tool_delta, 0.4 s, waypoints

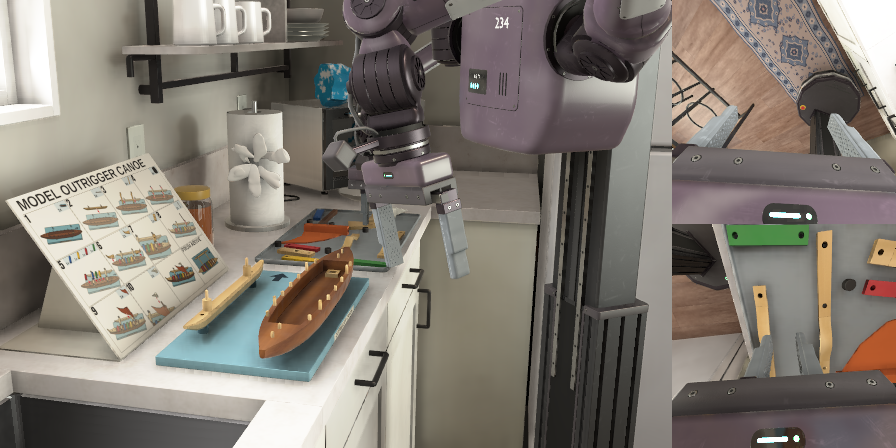R 86 412 1651, 0 100 0, -96 0 27, 28. L 100 253 823, 21 98 -5, -52 16 84, 110. Base. Camera 487, 0 25 97, 100 0 0

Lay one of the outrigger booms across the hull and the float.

R484468518500500503500 L500500500500500500500 B500500500
